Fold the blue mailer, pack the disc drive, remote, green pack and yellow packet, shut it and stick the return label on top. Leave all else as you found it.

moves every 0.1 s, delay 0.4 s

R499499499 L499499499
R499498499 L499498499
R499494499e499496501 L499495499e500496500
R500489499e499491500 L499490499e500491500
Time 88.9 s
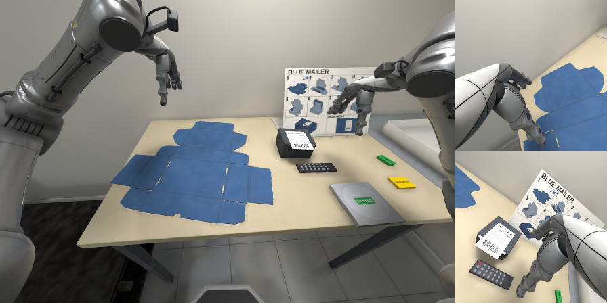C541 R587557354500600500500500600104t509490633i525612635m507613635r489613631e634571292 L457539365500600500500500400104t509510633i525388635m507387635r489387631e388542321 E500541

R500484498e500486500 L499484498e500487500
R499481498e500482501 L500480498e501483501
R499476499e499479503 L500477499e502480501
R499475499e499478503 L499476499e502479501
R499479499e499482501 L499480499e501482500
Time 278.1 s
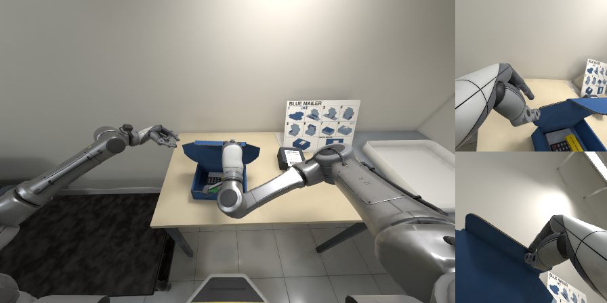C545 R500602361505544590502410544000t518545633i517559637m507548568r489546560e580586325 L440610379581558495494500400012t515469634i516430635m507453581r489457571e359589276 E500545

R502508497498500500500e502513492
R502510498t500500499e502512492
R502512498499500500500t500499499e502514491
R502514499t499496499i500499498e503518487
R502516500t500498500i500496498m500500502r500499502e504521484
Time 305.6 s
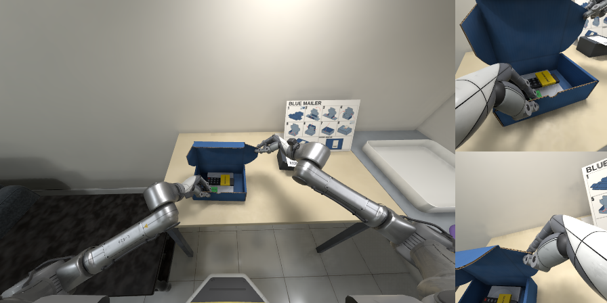C545 R531617372420557517520500598000t517542634i518557635m507547578r489543570e622611273 L476649337553585497495500400000t517457634i525444635m507443634r489444631e382627256 E500545

R494499489500516500500t501507498i502490497m500500497r500501497 Lt502463480
R492499489500516500500e467521497 Lt502463480
R493500490500514500500t501507498m500500497r500501497 L501499499t502463480
R495500494500508500500 Lt502463480
Rt500507497m500501497r500501498 Lt502463480m499509495
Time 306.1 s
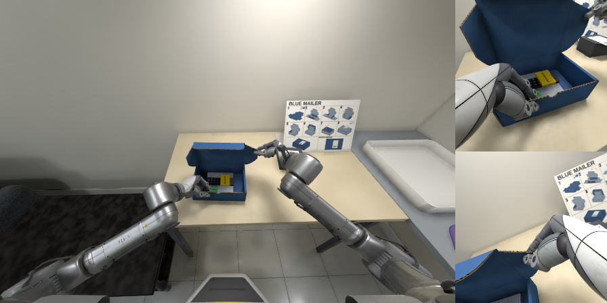C545 R531617369428557540548500588000t517542634i518557636m507547573r489544565e607627267 L476649337553585497495500400000t517457634i526444635m507443634r489444631e382627257 E500545

Lt502463480
Lt502463480
R498499498500502500500t501511497i502487495r500501500 Lt502463479
R494499497500506500500t502517494i503481492 L501499499t502463479
R490500496500509500500t502519493i503480491 Lt502463480
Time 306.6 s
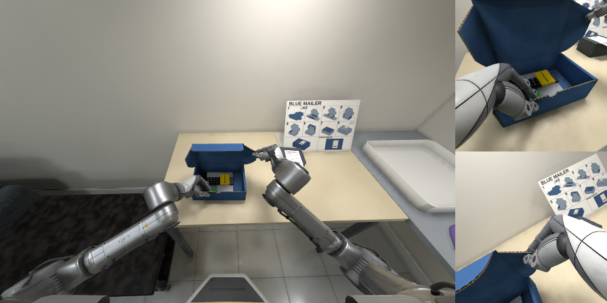C545 R529617366437557552564500577000t517542634i518557636m507547570r489545561e596634265 L476649337553585497495500400000t517457634i526444635m507444634r489444631e382627257 E500545

R489500494500508500500t502518493 Lt502463480
R490499494500506500500t502518493 Lt502463480
R494499496t502518493i504480491m500501500 Lt502463480
R497499498t502518493 Lt502463480
Rt502518493 Lt501463480
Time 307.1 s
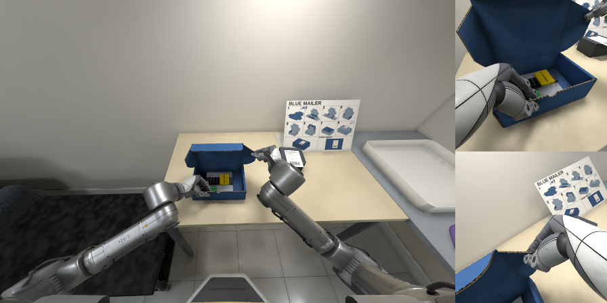C545 R528617366440557556568500573000t517542634i518556636m507548568r489546561e590637266 L476649337553585497495500400000t517457634i526444635m506444634r489445631e382627257 E500545

Rt502518493 Lt501463480
R498499498500502500500t502518493 Lt501463480
R495500496500508500500t502518493e483504503 L501499499500502501500t501463480
R491500495500513500500t502518493e472506504 L501499499500503501500t501463480
R489499494500512500500t502518493 L501500499500503500500t501463480m500508496
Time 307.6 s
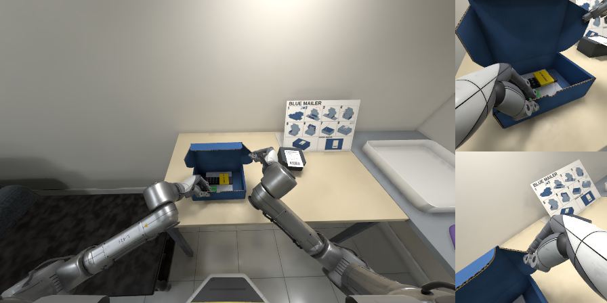C545 R525617365445557560574500568000t517543634i518556636m507549568r489547561e585639266 L476649337553584497495500400000t517457634i526444635m506444634r489445631e382627257 E500545

R489499493500507500500t501512496i502487495 L501500499500503500500t501463480i494522489
R493499493500501500500t500503499i500497499 L501499499500503500500t501463480
R495499494500495500500t500499500i500501500 L501499499500503500500t501463480r500504498
R496499495500493500500 L501499500500503501500t501463480
R496499495500492500500i500498499 L501499500500504501500t501463480i494523488
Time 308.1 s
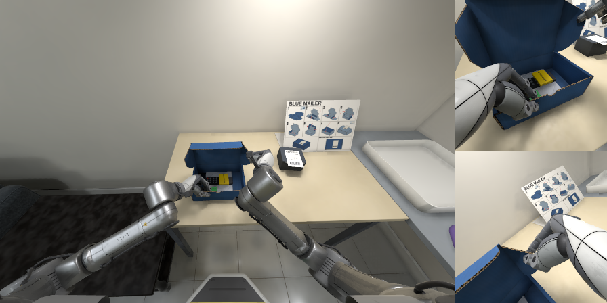C545 R522617363455557568584500555000t517543634i518556636m507549568r489547561e576641267 L476649337553585496492500400000t517457634i526443635m506444634r489446631e381626258 E500545

R495499495500489500500 L501499500500504500500t501463479
R495499495500486500500t500498500i501498499e524494500 Lt501463480
R494499495500484500500t499494500i500502498m500499502r500499502e528492502 L501499499t501463480i495524488r500503499
R493498495500482501500t499497500i500500498m500500502r500499503e528491502 Lt501463480
R491498496500482501500t499494500i500502498m500500503r500498504e527490503 Lt501463480
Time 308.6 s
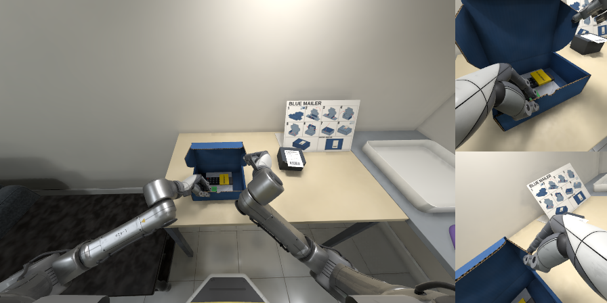C545 R519617361449558564578500563000t517541634i517561637m507549568r489547561e576641266 L476649337553585492486500401000t517457634i525443635m506444634r489447630e379624260 E500545

R492498496500485500500t499493500i500505498m500501504r500499505e523490505 Lt501463479
R495499497500491500500t499491500i500509498m500498507r500499506 L501499499500501500500t501463479
Ri500508498m500499504r500499505 Lt501463479
R500499499t500498500m499500502r500499504 Lt501463479
Ri499502500m499500502 Lt501463479i495524487
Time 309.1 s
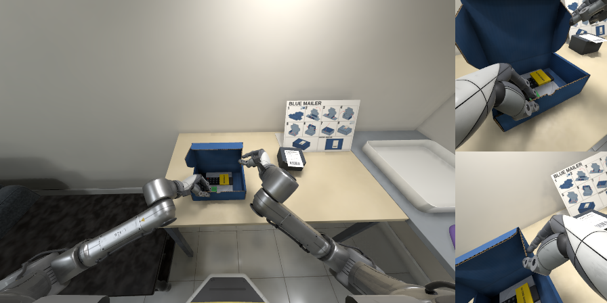C545 R514617358432558545555500583007t516535634i517567635m507549571r489545564e589637266 L476649337553585492485500401000t517457634i525443635m506444634r489447631e378623260 E500545

Ri499500501m500500502 Lt501463479
Ri500499502m500500502 Lt501463479
Ri500497501m500500502 Lt501463479
Ri500496501 Lt501463479
Ri500495500m500500502 Lt501463479r500502499
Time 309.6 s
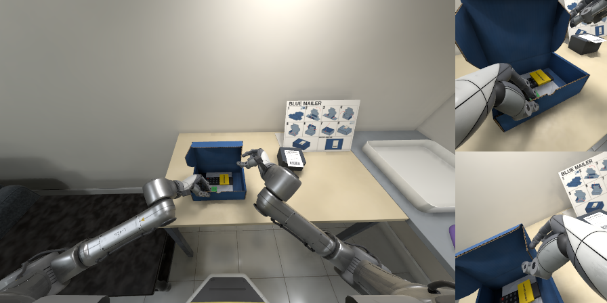C545 R513616358430558541551500586018t515528634i516576633m506548576r489543571e593635267 L476649337553584491485500401000t517457634i525443635m506444634r489447631e378623261 E500545

Ri500495500 Lt500463479
Ri501495500m500500501 Lt500463479
Ri501495500 Lt500463479
Ri501495500 Lt500463479
Lt500463479
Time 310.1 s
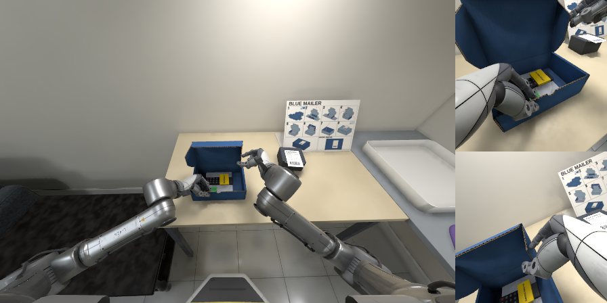C545 R513617358430558542551500586017t515529634i516576635m507547579r489543571e593635267 L476649337553584492485500401000t517457634i524443635m506445634r489447631e378623261 E500545

Lt500463479m499507496
Ri500496499 Lt500463479
Lt499473487i497517492m500505497r500501500
Lt499492497i499505498m500501499
Ri501497499 Lt500501500i499500500m501500500r500499500
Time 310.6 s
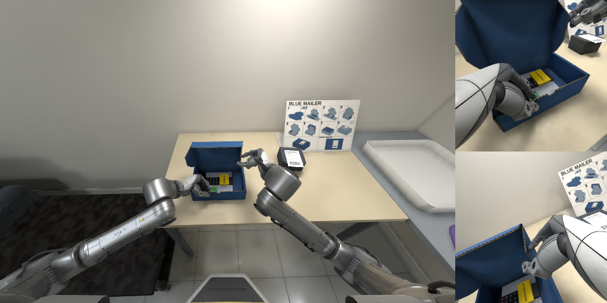C545 R513617358430558542551500586016t515528634i516573636m507547580r489543571e593635267 L476649337553584492485500401000t517457633i524443635m506445634r489447630e378623261 E500545

Li499499500m500499500
Li500499500m500499500r500498500
Lt500500499i500499500m500498500r500498500
Ri500499500 Lt500502499i500497499m500496500r500496500
Lt499506500i500492500m500492501r500491500
Lt498510501i501489500m500489501r500491500
Lt498509501i501490501m500489501r500487501
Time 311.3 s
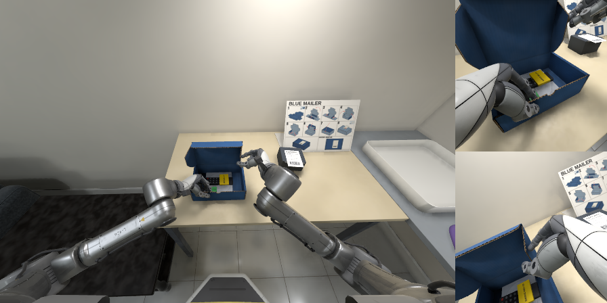C545 R513617358430558542551500586015t515529634i517571635m507547580r489543571e593635267 L476649337553585491484500401002t517460634i524441636m506443634r489446631e378623261 E500545

Ri500500499 Lr500490501
Ri499500500
Lr500497500
hold
Ri501500500
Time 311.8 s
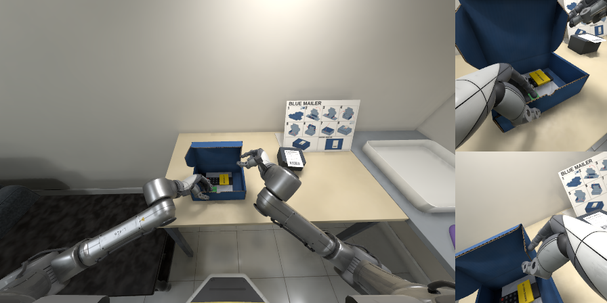C545 R513617358430558542551500586015t515529634i517571635m507547580r489543571e593635267 L476649337553585491484500401024t515470634i525429636m506430635r489432631e378623261 E500545

R501500499
R504499500
R512498501500498500500
R520497501500496500500i499500500
R526496501501494500500e536483495 L500498499
R530496503501492499500t499498500i499502500 L500494499
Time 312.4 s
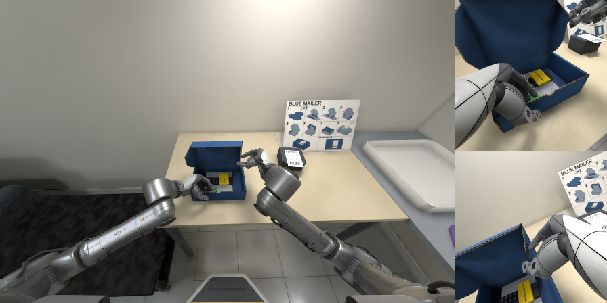C545 R513617358430558542551500586015t515529634i517572635m507547580r489543571e593635267 L476649337553585491484500401027t515471634i525428636m506428635r489427631e378623261 E500545

R531497506500488498500i500502500 L498485499
R529497509500485498500 L494475500500501500500
R522496514500484498500 L487465502500502499500e479475514
R514496518500483498500t500498500i500502500 L481458503499503497500
R507496520500482497500t500497500i500503500 L478453504499503497500
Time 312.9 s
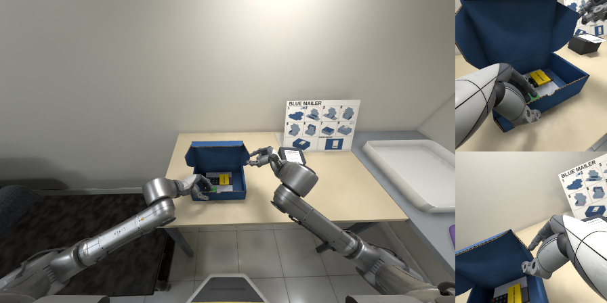C545 R524616359427558536543499590016t515528634i516573635m507547580r489543571e607628265 L476648337553585491484500401027t515471634i525428636m506428635r489427631e378623261 E500545

R502496522500482497500 L476451505499504496500
R500496522500483498500 L476451506498505496500
R499497521499483498500t500498500i500502500 L476453509498505496500
R494498517500483497500 L474458517498507494500
R489498513500483497500 L472465527497509492500
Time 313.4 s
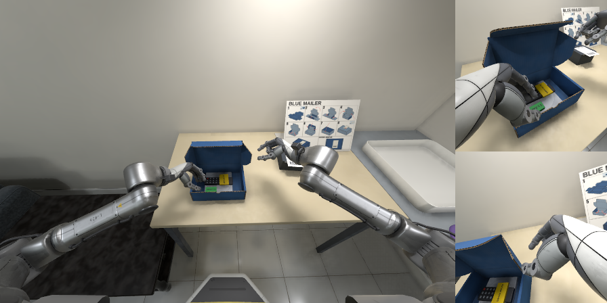C545 R534615366422562511513499599020t514525634i516576635m507547580r489543571e628605271 L468629339555583489481500402027t515471634i525428636m506428635r489427631e366609267 E500545

R485499509500483497500 L473472535497509491500
R482499508500482497500t500498500i500502500 L475480541497507491500
R481500507500482497500 L479493546498505493500
R482499506500484497500e477495528 L484504549499504496500
R489498502500490498500 L487510550499503497500
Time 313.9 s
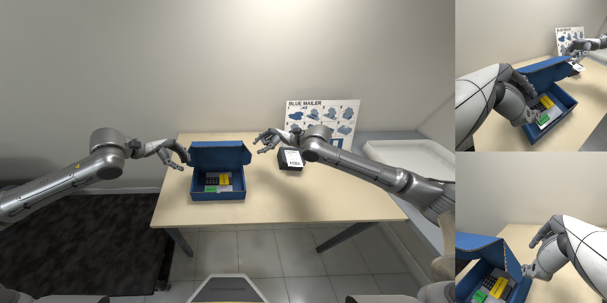C545 R532614375424564488484499599024t514523634i517579635m507547580r489543571e632582290 L457607345560578480471498404027t515471634i525428636m506428635r489427631e353581272 E500545

R497498499 L488510545500502498500
L494505525
L499500506
hold
hold
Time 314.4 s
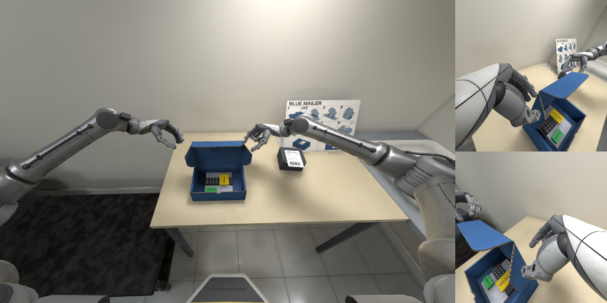C545 R523615378435567465454501589027t514521634i517581636m507547580r489543571e623576303 L445603371566568469459498409027t515471634i525428636m506428635r489427631e360580286 E500545

L500500500500500500500
hold
R500500500
L501499498
hold
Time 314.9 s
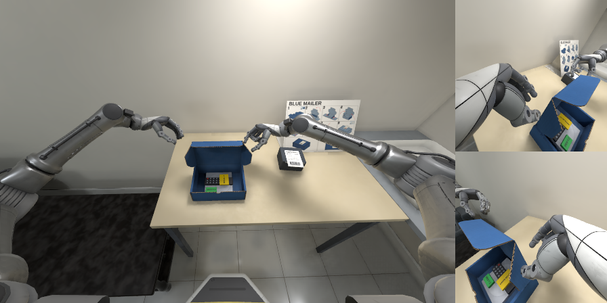C545 R523614378435568465454501589027t514521634i517581636m507547580r489543571e623576303 L443605378567568469458499409027t515471634i525428636m506428635r489427631e363582291 E500545

hold
hold
Li500499500
Lt499505501i499493501m500504497r500502499
Lt497517502i497479502m499518483r499515491
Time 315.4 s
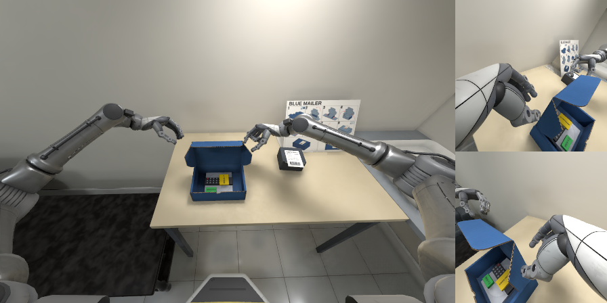C545 R523615378435568465454501589027t514521634i517581636m507547580r489543571e623576303 L443605378567568468458499409027t515471634i525428636m506428635r489427631e364582291 E500545

Lt495530501i496470501m500522465r500528471
Lt495532498i495469497m501518455r500527450
Lt497522496i494481496m501508468r501512454
Lm500500483r500500475
Lm500500492r501500492
Lt500502500i499499500r501500496
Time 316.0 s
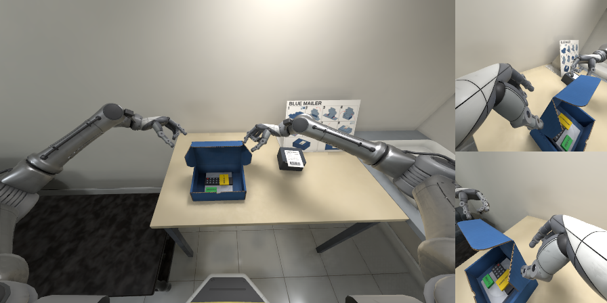C545 R523615378435568465454501589027t514521634i517581636m507547580r489543571e623576303 L443605378567568468458499409053t511494637i522401638m506450608r488451611e364582291 E500545

hold
Lr500499498
hold
Re496509500
Re492524497
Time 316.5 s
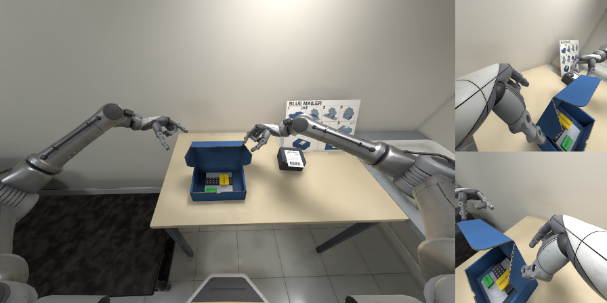C545 R523615378435568465454501589027t514521634i517581636m507547580r489543571e623576303 L443605378567568468458499409073t509510633i516388634m506453580r489458574e364582291 E500545

Re488533496
Re485536495
Re482537495
Re479536495
R500499499e483525497
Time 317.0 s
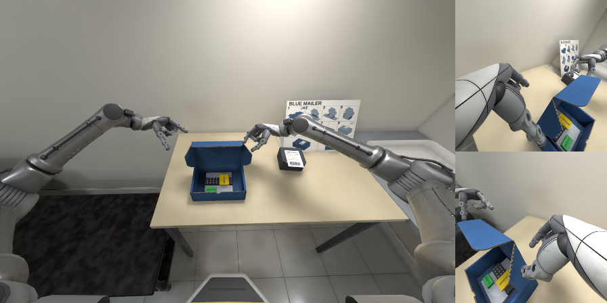C545 R523615378435568465454501589027t514521634i517581636m507547580r489543571e622581302 L443605378567568468458499409073t509510633i516389635m506453580r490457572e364582291 E500545

Re491511500
hold
hold
R501499499
Lt500497501i500501501
